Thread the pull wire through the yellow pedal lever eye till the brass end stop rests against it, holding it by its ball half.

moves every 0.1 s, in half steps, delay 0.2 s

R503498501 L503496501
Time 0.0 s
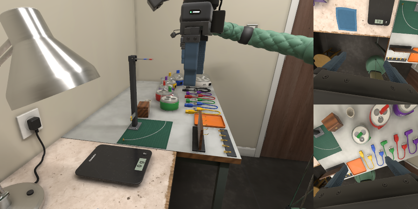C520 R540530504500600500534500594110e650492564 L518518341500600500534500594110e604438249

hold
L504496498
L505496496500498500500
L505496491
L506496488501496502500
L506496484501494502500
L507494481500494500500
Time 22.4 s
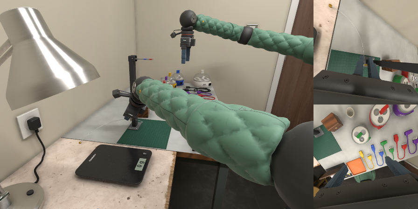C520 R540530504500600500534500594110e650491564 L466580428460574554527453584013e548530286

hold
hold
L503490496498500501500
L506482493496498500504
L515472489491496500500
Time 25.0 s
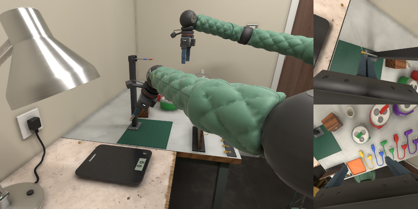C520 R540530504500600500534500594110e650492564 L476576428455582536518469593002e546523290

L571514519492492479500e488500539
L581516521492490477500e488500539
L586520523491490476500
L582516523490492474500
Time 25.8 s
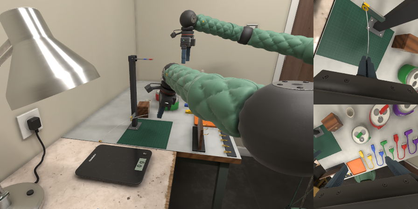C520 R540530504500600500534500594110e650491564 L504583436478595522498477597002e543523301

L572526544488488466500
L572526544488486466500
L569524543487486468500
L566524542488488470500e496530575
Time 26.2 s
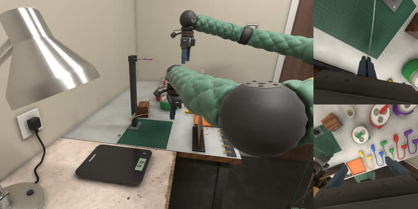C520 R540530504500600500534500594110e650492564 L520590445500599512485488598002e540526313

L558520534492490475500e499528558
L549514528495494480500
L535508517497496488500
L522504509
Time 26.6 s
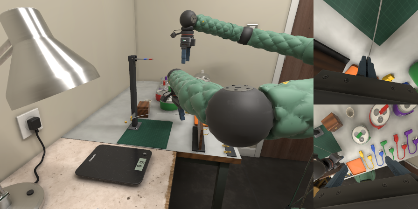C520 R540530504500600500534500594110e650491564 L533595454521598505475501597002e539531326

L512500503
hold
L504498500
L504500498
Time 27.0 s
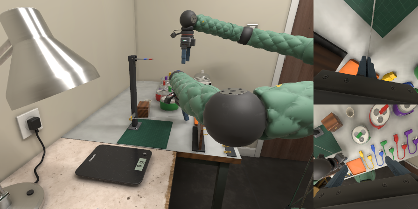C520 R540530504500600500534500594110e650491564 L538597457526597504473504596002e539533330

L498502496
L490504494
L487504491
L487504491
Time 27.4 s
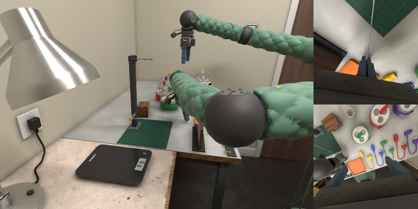C520 R540530504500600500534500594110e650491564 L538597457526597504473503596002e539534330

hold
hold
hold
hold
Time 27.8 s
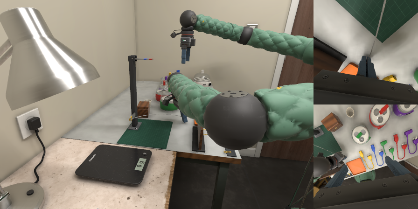C520 R540530504500600500534500594110e650491564 L536599456526597504473503596002e540534329

hold
L498498496
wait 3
L501496497500500500522
hold
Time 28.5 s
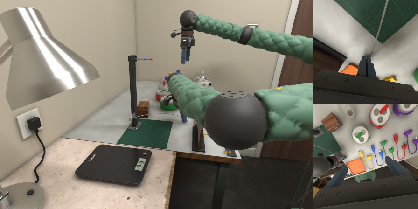C520 R540530504500600500534500594110e650491564 L536599456526597504473503596002e540534329

hold
hold
L501492497500500500503
L502484499
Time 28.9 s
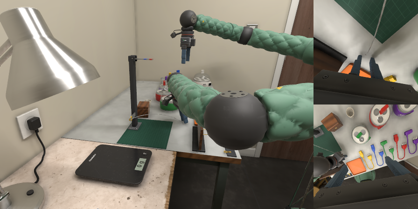C520 R540530504500600500534500594110e650491564 L536599456526597504473504596024e540534329

L502466499500500500513
L503440496
L501420497500500500512e496466506
L502416499e496464511
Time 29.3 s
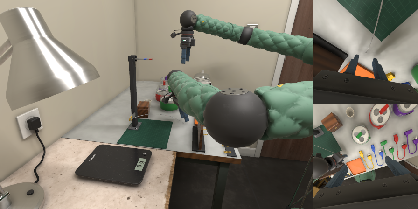C520 R540530504500600500534500594110e650491564 L536594456526597503473504596040e539533329

L502432499500500500503e498476510
L501456497e499486507
L501478497
hold
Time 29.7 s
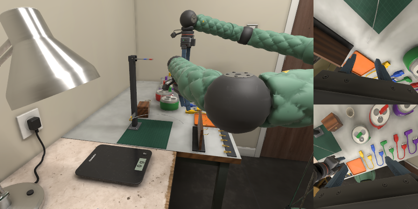C520 R540530504500600500534500594110e650491564 L536579456525597504473503596055e539525328

hold
hold
hold
hold
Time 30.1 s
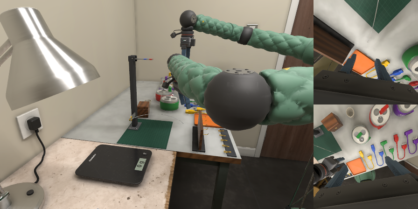C520 R540530504500600500534500594110e650492564 L536578456526597503473504596055e539523328

hold
L501496497
hold
hold
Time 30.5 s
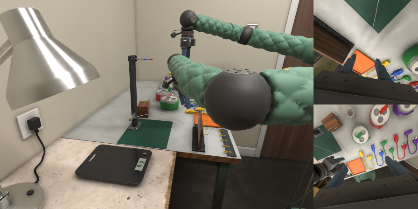C520 R540530504500600500534500594110e650492564 L536578456526597503473504596055e539523328

hold
hold
hold
hold
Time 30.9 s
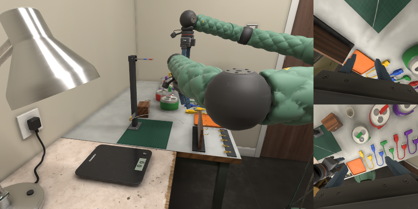C520 R540530504500600500534500594110e650492564 L536577456526597503473504596055e539523328

hold
hold
hold
hold
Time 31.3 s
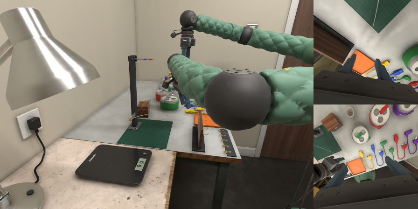C520 R540530504500600500534500594110e650492564 L536577456526597503473504596055e539523328

hold
hold
hold
hold
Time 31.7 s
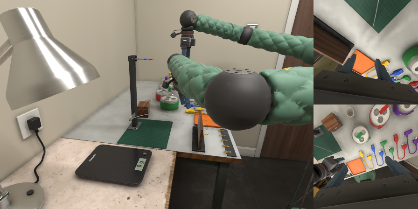C520 R540530504500600500534500594110e650492564 L536577456526597503473504596055e539523328

hold
hold
hold
hold
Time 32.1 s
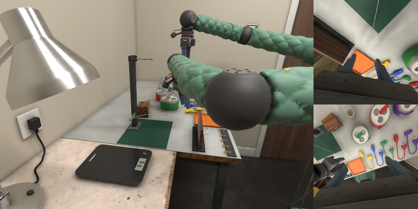C520 R540530504500600500534500594110e650492564 L536577456526597503473504596055e539523328

hold
hold
hold
hold
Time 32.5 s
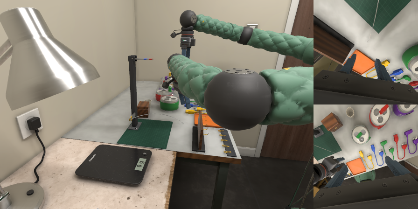C520 R540530504500600500534500594110e650492564 L536577456526597503473504596055e539523328

hold
hold
hold
hold
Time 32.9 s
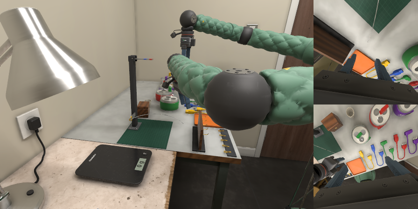C520 R540530504500600500534500594110e650492564 L536577456526597503473504596055e539523328

hold
hold
hold
hold
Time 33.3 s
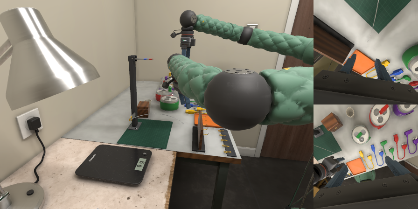C520 R540530504500600500534500594110e650492564 L536577456526597503473504596055e539523328

hold
hold
hold
hold
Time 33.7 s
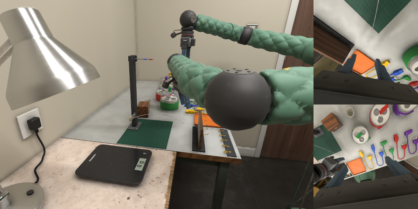C520 R540530504500600500534500594110e650492564 L536577456526597503473504596055e539523328

hold
hold
hold
hold
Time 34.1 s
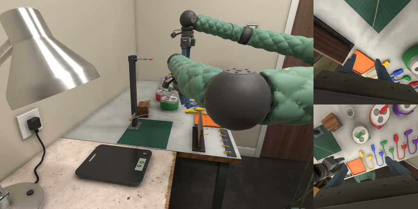C520 R540530504500600500534500594110e650492564 L536577456526597503473504596055e539523328

hold
hold
hold
hold
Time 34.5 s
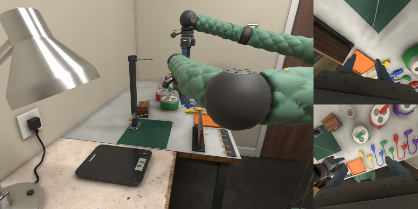C520 R540530504500600500534500594110e650492564 L536577456526597503473504596055e539523328

hold
hold
hold
hold
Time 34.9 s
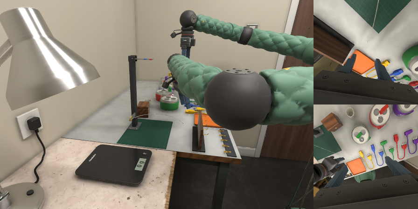C520 R540530504500600500534500594110e650492564 L536577456526597503473504596055e539523328

hold
hold
hold
hold
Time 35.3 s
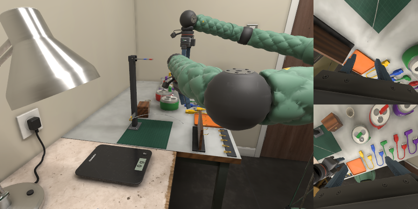C520 R540530504500600500534500594110e650492564 L536577456526597503473504596055e539523328

done
